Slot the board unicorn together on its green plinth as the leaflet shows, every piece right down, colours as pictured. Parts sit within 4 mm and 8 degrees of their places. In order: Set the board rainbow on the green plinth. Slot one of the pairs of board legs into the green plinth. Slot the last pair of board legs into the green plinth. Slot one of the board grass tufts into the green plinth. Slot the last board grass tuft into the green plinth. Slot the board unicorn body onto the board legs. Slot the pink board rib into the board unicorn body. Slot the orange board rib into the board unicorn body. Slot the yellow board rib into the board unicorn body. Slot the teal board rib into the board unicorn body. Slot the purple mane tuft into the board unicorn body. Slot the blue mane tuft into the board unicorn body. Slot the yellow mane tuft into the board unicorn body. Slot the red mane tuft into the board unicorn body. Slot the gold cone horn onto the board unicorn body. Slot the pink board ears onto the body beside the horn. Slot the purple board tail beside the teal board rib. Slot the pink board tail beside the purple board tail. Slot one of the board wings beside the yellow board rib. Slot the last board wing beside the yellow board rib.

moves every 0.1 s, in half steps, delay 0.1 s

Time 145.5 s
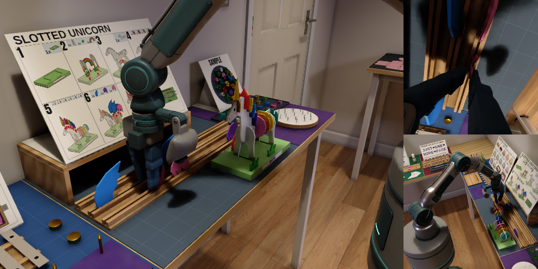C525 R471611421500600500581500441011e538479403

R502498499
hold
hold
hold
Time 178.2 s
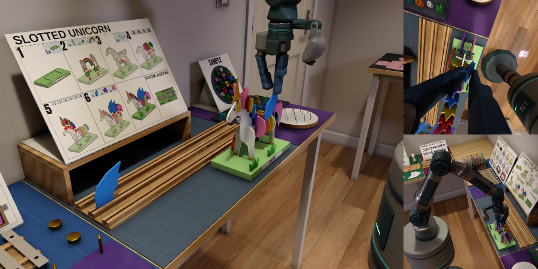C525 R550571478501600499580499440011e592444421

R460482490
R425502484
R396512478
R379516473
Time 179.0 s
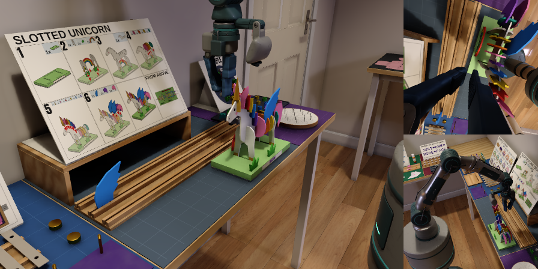C525 R509574467502600499580498440011e570454420

R394510420
R400508410
R406508406
R408508404
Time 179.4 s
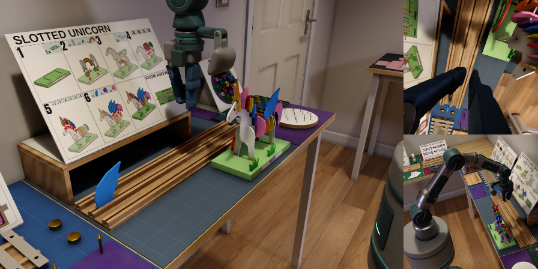C525 R487576449501600499580499440011e558460413

R409506403
R409506403
R409508403
R409510403
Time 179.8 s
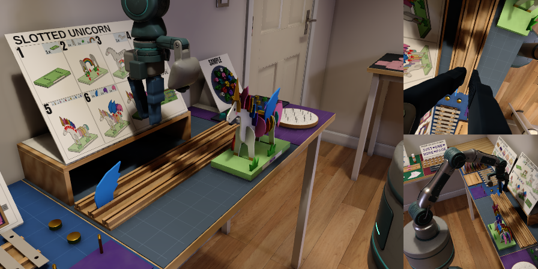C525 R468578429501600500580499440011e547468404

R415516411
R430534428500498503500
R451552449
R475556474500500503500
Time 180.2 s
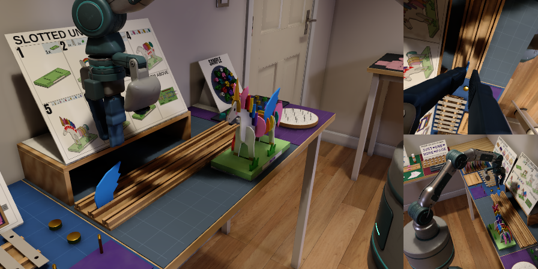C525 R452585413501600500581499441011e537479397

R493544490
R500522500
hold
hold
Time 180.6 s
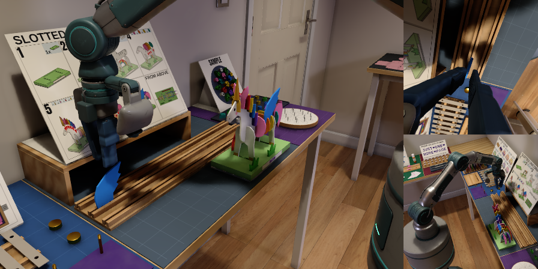C525 R451592411500600500580500441011e534483396

hold
hold
R504496502
R505496504
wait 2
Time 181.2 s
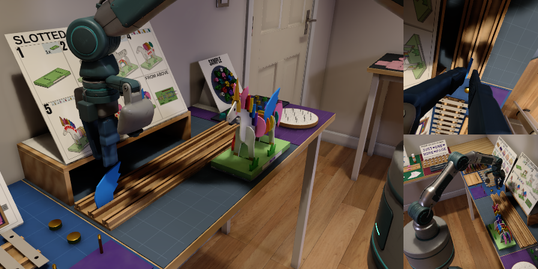C525 R451592412500600500580500441011e535483397

R504500502
R504514502
R504530505502498499500
R504540505
R502542503
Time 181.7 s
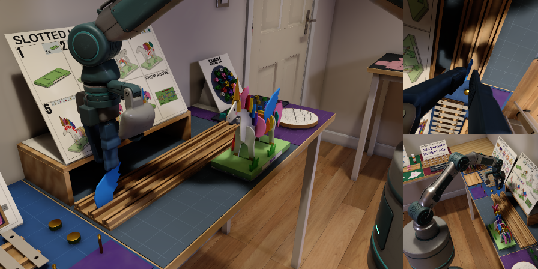C525 R451596412500600500581500441011e533486397

R502534503
R501522502
R503510500
R503500500500500500489
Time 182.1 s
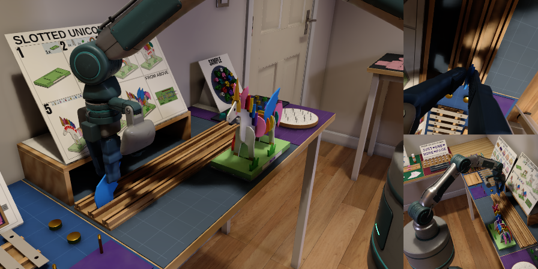C525 R451603413501600500581500441011e531489397

hold
hold
R503498500
hold
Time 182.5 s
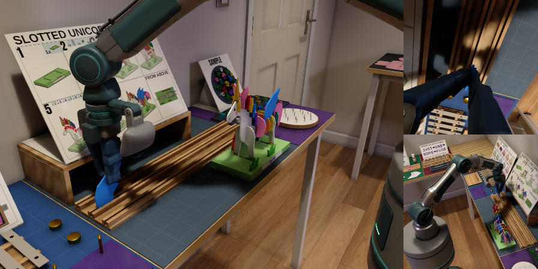C525 R451603413501600501581500441004e531489398

R503490500
R503482500
R503472500
R506464501
R507454502
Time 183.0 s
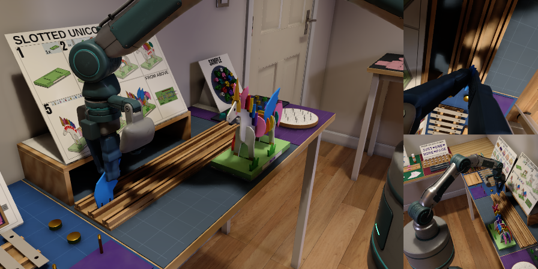C525 R451600413501600501581500441004e533487397

R510446507
R528438521
R551436539
R575450559
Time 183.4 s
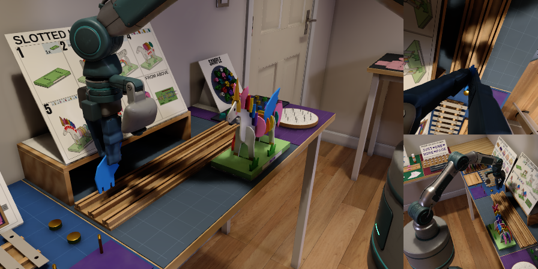C525 R455589416500600501581500441004e539477399

R591468570499500498500
R598480577
R600480578
R600480578
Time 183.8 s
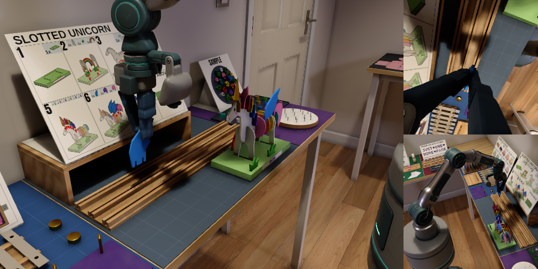C525 R474582431500600500581500441004e551464406

R600480578
R600482578
R600482578
R598480577500500497500
